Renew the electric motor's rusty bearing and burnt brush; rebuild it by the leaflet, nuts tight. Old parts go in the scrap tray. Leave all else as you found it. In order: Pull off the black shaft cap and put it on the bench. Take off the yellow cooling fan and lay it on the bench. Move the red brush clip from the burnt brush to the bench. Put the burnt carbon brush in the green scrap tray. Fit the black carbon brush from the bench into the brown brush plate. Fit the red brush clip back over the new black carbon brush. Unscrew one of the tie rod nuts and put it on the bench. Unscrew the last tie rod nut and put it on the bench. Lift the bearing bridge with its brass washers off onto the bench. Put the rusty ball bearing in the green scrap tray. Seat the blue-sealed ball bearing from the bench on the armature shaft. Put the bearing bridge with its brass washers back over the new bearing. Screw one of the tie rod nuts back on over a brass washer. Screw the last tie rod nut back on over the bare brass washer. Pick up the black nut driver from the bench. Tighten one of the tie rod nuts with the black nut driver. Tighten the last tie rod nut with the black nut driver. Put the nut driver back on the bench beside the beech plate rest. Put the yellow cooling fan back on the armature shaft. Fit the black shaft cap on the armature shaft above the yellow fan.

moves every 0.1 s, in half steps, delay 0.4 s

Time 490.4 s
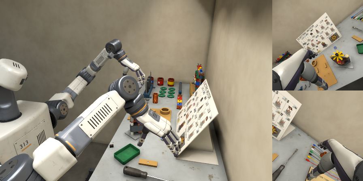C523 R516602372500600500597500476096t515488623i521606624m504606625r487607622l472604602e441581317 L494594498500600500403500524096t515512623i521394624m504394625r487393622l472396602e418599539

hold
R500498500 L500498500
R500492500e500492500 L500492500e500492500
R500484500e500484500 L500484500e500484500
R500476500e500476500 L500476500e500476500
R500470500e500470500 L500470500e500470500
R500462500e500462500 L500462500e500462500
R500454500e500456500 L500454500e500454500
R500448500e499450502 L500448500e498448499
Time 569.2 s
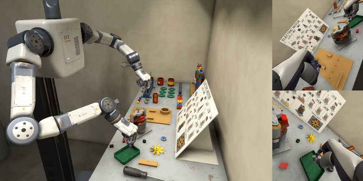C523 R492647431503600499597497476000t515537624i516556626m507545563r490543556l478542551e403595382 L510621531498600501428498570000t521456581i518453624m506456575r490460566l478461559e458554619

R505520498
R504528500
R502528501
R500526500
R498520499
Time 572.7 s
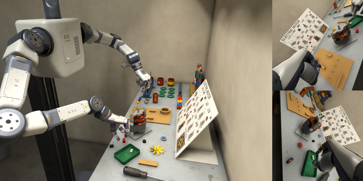C523 R480641436521596480580495560013t515527625i515566626m506544574r490540566l479539560e400579368 L511621531498600501428498570000t521456581i518453624m506456575r490460566l478461559e458554619

R467508509493436480500
R467512509494440481500
R469514509498444482500
R472518511499450485500
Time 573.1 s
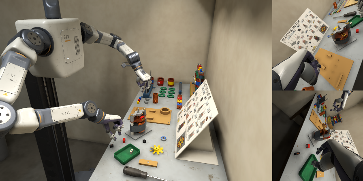C523 R474641439541590487543494590013t515527625i515566626m506544574r490540566l479539560e399569362 L510621531498600501428498570000t521456581i518453624m506456575r490460566l478461559e458554619

R476526506501458487500
R481536504502466490500
R489538502500476494500
R493532502501486498500
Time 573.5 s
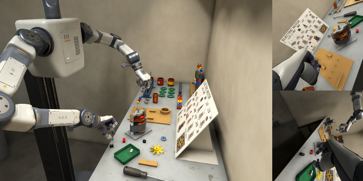C523 R468643442555584503504493600013t515527625i515566626m506544574r490540566l479539560e404560359 L510621531498600501428498570000t521456581i518453624m506456575r490460566l478461559e458554619

R497522503
R497512501
hold
hold
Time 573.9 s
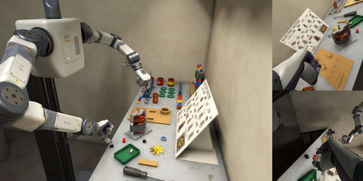C523 R465650443557581514485493599013t515527625i515566626m506544574r490540566l479539560e413557360 L511621531498600501428498570000t521456581i518453624m506456575r490460566l478461559e458554619

R503508503500492500500
R506516502500486500500
R508524501500484500500
R504526500500488500500
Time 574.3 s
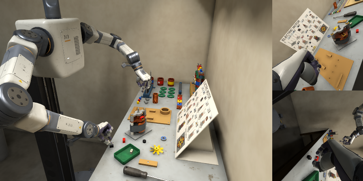C523 R465652443557581515485493599013t515527625i515566626m506544574r490540566l479539560e413558360 L510621531498600501428498570000t521456581i518453624m506456575r490460566l478461559e458554619

R502522501
R500516500
hold
hold
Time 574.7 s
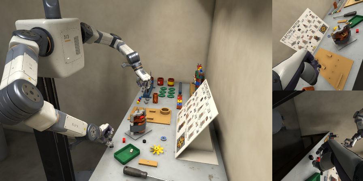C523 R466656444556581520476493597013t515527625i515566626m506544574r490540566l479539560e422556363 L511621531498600501428498570000t521456581i518453624m506456575r490460566l478461559e458554619

hold
Rt500506500i500495500
hold
Rt500506500i500494500
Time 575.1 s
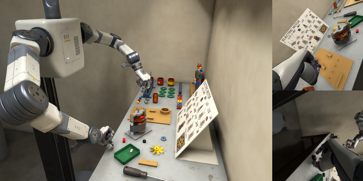C523 R466658444556581521475493597013t515527625i515566626m506544574r490540566l479539560e423558363 L510621531498600501428498570000t521456581i518453624m506456575r490460566l478461559e458554619

Rt500505500i500494500
Rt500505500i500494500
R500502500t500505500i501494500
Rt500502499i500497499
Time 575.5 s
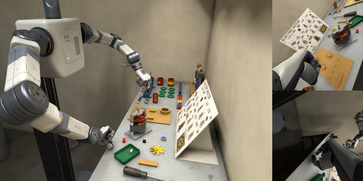C523 R466658444555581521475493597006t515533625i515562626m506544574r490540566l479539560e423558363 L511621531498600501428498570000t521456581i518453624m506456575r490460566l478461559e458554619

Rt501508497i501492497m500499499r500500499l500500499
R500500500t502514495i502486494m500500497r500500497l500500497
Rt502518493i503483493l501500497
Rm500500497r500500497
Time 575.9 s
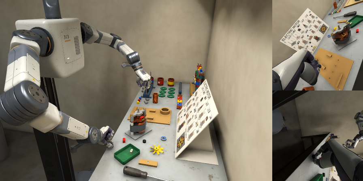C523 R466658444555581521475493597000t514536625i516557626m506544574r490540566l479539560e423558363 L511621531498600501428498570000t521456581i518453624m506456575r490460566l478461559e458554619

Rm500500497r500500497l501501497
Rt503517494m500500497
Rm500500497r500500497l500500498
Rm500500497r500501497l500500498
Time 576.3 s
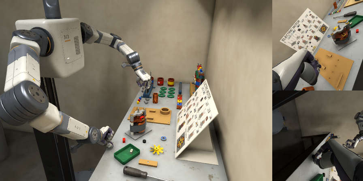C523 R466658444555581521475493597000t514537624i516556625m506544571r490540563l479539557e423558363 L511621531498600501428498570000t521456581i518453624m506456575r490460566l478461559e458554619

hold
Rm500500497r500501498l500501498
R500498500
R500484500m500500497r500501498
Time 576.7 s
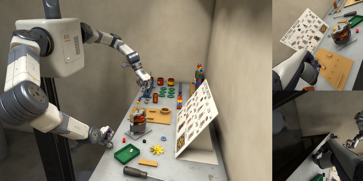C523 R466658444555581521475493597000t515537624i516556625m506544567r490540559l479540554e423558363 L511621531498600501428498570000t521456581i518453624m506456575r490460566l478461559e458554619

R500468500
R499446502500504500500m500501498l500501499
R499428502498508499500r499501499
R502406505500514500500
R505388508500520500500
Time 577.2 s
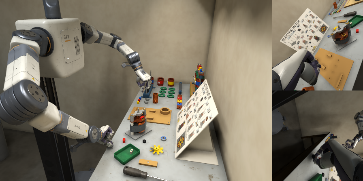C523 R466655444556581521475492597000t515537624i516556625m506544564r490542557l478540552e423555362 L511621531498600501428498570000t521456581i518453624m506456575r490460566l478461559e458554619

R511372517500526500500
R514368525500530500500
R522370538500536500500e466510494
R533380553500542500500
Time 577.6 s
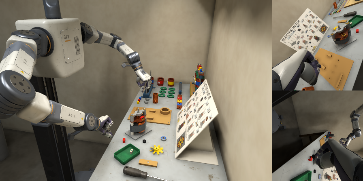C523 R467637444557581515484493598000t515537624i516556625m506545563r490542556l478541551e414547357 L511621531498600501428498570000t521456581i518453624m506456575r490460566l478461559e458554619

R550408572500550500500
R563436588500558500500
R572470598501564498500e664610614
R573496600501562498500e656608647
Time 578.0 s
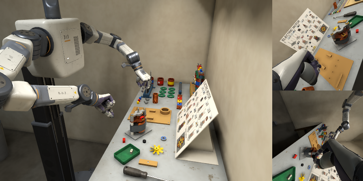C523 R471611451559581500509493599000t515537624i516556625m506545563r490542556l478541551e408548356 L510621531498600501428498570000t521456581i518453624m506456575r490460566l478461559e458554619

R567528598499556497500e623600656
R558556590499550497500e582590651
R543576568498538499500e540572616
R529586543498524499500e508556576
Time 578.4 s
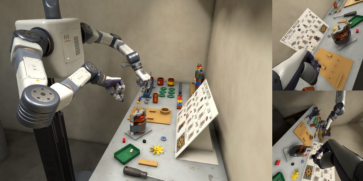C523 R484603468554581477548493588000t515537624i516556625m506545563r490542556l478541551e437568376 L511621531498600501428498570000t521456581i518453624m506456575r490460566l478461559e458554619

R515586523498514499500e492542544
R507574509498510499500e486530525
R506556502e488520510
R506538496e490510498
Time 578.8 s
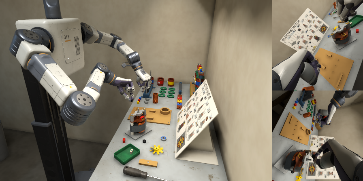C523 R493615483546581463570493571000t515537624i516556625m506545563r490542556l478541551e448583400 L511621531498600501428498570000t521456581i518453624m506456575r490460566l478461559e458554619

R507522492500500500500
hold
hold
hold
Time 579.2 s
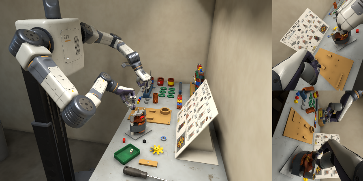C523 R495627483544581460574493567000t515537624i516556625m506545563r490542556l478541551e445588403 L510621531498600501428498570000t521456581i518453624m506456575r490460566l478461559e458554619

hold
hold
R500506500
R503514499
R503518497503500497500
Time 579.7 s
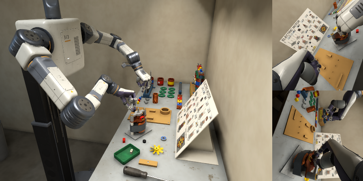C523 R495628483544581460574493567000t515537624i516556625m506545563r490542556l478541551e445588403 L510621531498600501428498570000t521456581i518453624m506456575r490460566l478461559e458554619

R501516496505500493500
R500510496508500490500
R500506494510500491500
R504502491511500489500
R504502489511500489500
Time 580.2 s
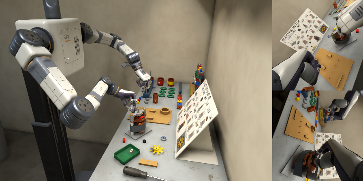C523 R496631482545581461574491567000t515537624i516556625m506545563r490542556l478541551e443589402 L511621531498600501428498570000t521456581i518453624m506456575r490460566l478461559e458554619

R504502489511500489500
R504502491508498490500
R502502494507500492500
R499504497505500493500
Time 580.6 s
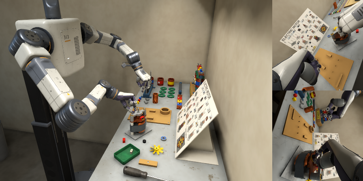C523 R496632481551579467573481566000t515537624i516556625m506545563r490542556l478541551e439590398 L510621531498600501428498570000t521456581i518453624m506456575r490460566l478461559e458554619

R497504497
R497504497500500500500
R499504497495500507500
R502504501489500513500e524488511
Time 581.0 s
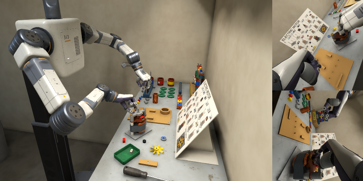C523 R497632480556578471571473565000t515537624i516556625m506545563r490542556l478541551e436591396 L510621531498600501428498570000t521456581i518453624m506456575r490460566l478461559e458554619

R502504505485500516500
R503506508485500518500
R504506506485500516500t505516494r500501500
R504508506488500515500
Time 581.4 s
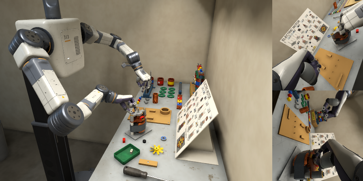C523 R497632479555578470571475565000t515537624i516557625m506545563r490542556l478541551e438590396 L510621531498600501428498570000t521456581i518453624m506456575r490460566l478461559e458554619

hold
hold
hold
R501502498
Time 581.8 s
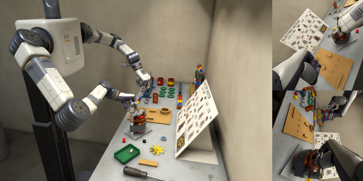C523 R497632480547580462573489567000t514537624i516556625m506545563r490543556l478541551e443588400 L510621531498600501428498570000t521456581i518453624m506456575r490460566l478461559e458554619

R501498498
R500496500
R497496503
R493496508
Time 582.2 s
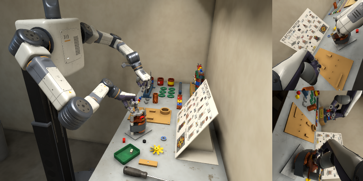C523 R497632481545581461573492567000t514537624i516557625m506545563r490543556l478541551e444588401 L510621531498600501428498570000t521456581i518453624m506456575r490460566l478461559e458554619

R492496510
R493496508
R496494505
R497490503
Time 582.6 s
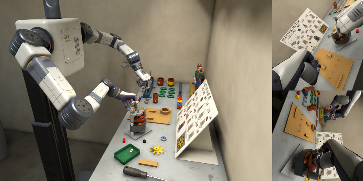C523 R497632481544581461574492567000t517537624i516556625m506545563r490543556l478541551e444588401 L511621531498600501428498570000t521456581i518453624m506456575r490460566l478461559e458554619

R499488502t501517494
R499492502
hold
hold
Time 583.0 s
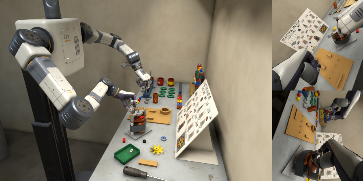C523 R496631482544581461574492567000t517537624i516556625m506545563r490543556l478541551e444588402 L511621531498600501428498570000t521456581i518453624m506456575r490460566l478461559e458554619

hold
R500492500
R500484500
R497484503
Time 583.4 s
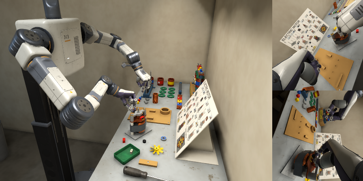C523 R495629483544581461573492567000t516537624i516556625m506545563r490543556l478541551e444588402 L511621531498600501428498570000t521456581i518453624m506456575r490460566l478461559e458554619

R494492504e509494504
R497502503e506496502
R503508497
R504508495
hold
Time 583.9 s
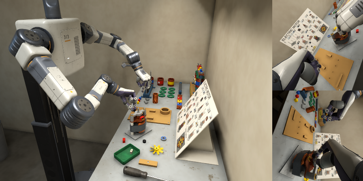C523 R495627483544581461574492567000t516537624i516556625m506545563r490543556l478541551e445588403 L511621531498600501428498570000t521456581i518453624m506456575r490460566l478461559e458554619

hold
hold
R502508501
R504514500
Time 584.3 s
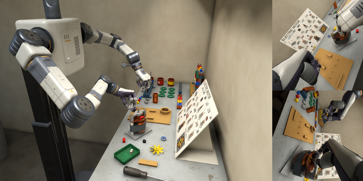C523 R495628483544581461574492567000t516537624i516556625m506545563r490543556l478541551e445587402 L511621531498600501428498570000t521456581i518453624m506456575r490460566l478461559e458554619

R503518497501500498500
R501516496504500495500
R500512496508500490500
R502506494511500489500
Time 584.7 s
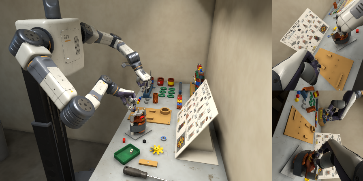C523 R496629483544581461573492567000t516537624i516556625m506545563r490543556l478541551e445588402 L511621531498600501428498570000t521456581i518453624m506456575r490460566l478461559e458554619

R504502491511500489500t500516494i503483493
R504500489511500489500
R504502489511500489500
R504502489510500491500
